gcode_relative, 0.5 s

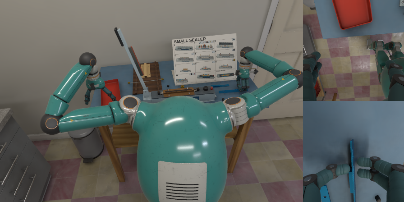R 468 -387 14, -20 -1 -98, -97 -13 20, 12, tips 0 -15 129, 12 14 130, -12 14 130. L 183 404 173, 0 0 -100, 0 -100 0, 126, tips 0 75 145, 12 -74 147, -12 -74 147. Base. Camera -554 28 826, 74 11 -66, 8 -99 -8

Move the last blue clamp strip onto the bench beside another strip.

T1 G91 G1 X0.0 Y0.1 Z-1.7 A0.0 B0.0 C0.0 S2.4
T1 M100 (thumb) 0.0 4.8 0.2
T1 M100 (index) 0.0 -4.5 0.2
T1 M100 (middle) 0.0 -4.6 0.1
